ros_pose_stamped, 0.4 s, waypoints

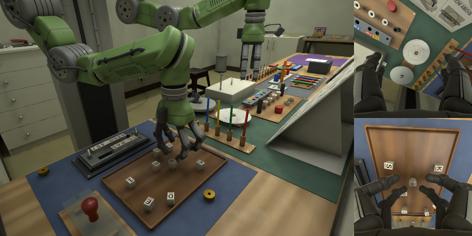R 504 2 857, 0 0 -100, 99 17 0, 46, tips 18 -31 131, 18 31 130, -18 21 147, -18 -21 147. L 466 364 995, 0 0 -100, 57 -82 0, 126, tips 18 74 147, 18 -74 147, -18 -74 147, -18 74 147. Base. Camera 842 -270 1172, -69 57 -45, 65 76 -3
right_pose: {position: {x: 0.5042, y: 0.0020, z: 0.8568}, orientation: {x: -0.645, y: -0.765, z: 0.000, w: 0.001}}
right_gripper: {position: 0.0455}
right_thumb: {thumb_x: 0.0184, thumb_y: -0.0310, thumb_z: 0.1309}
right_index: {index_x: 0.0184, index_y: 0.0306, index_z: 0.1302}
right_middle: {middle_x: -0.0184, middle_y: 0.0211, middle_z: 0.1469}
right_ring: {ring_x: -0.0184, ring_y: -0.0215, ring_z: 0.1470}
left_pose: {position: {x: 0.4658, y: 0.3645, z: 0.9953}, orientation: {x: -0.954, y: -0.301, z: 0.000, w: 0.000}}
left_gripper: {position: 0.1261}
left_thumb: {thumb_x: 0.0184, thumb_y: 0.0740, thumb_z: 0.1466}
left_index: {index_x: 0.0184, index_y: -0.0741, index_z: 0.1465}
left_middle: {middle_x: -0.0184, middle_y: -0.0741, middle_z: 0.1465}
left_ring: {ring_x: -0.0184, ring_y: 0.0741, ring_z: 0.1465}
base: {forward: 0.0000, left: 0.0000, turn_left: 0.000}

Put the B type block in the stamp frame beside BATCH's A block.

right_pose: {position: {x: 0.5035, y: 0.0032, z: 0.8388}, orientation: {x: -0.641, y: -0.768, z: 0.001, w: -0.004}}
right_gripper: {position: 0.0458}
right_thumb: {thumb_x: 0.0184, thumb_y: -0.0309, thumb_z: 0.1304}
right_index: {index_x: 0.0184, index_y: 0.0309, index_z: 0.1300}
right_middle: {middle_x: -0.0184, middle_y: 0.0212, middle_z: 0.1469}
right_ring: {ring_x: -0.0184, ring_y: -0.0209, ring_z: 0.1474}
left_pose: {position: {x: 0.4657, y: 0.3644, z: 0.9955}, orientation: {x: -0.954, y: -0.301, z: 0.000, w: 0.000}}
base: {forward: 0.0001, left: 0.0000, turn_left: 0.000}
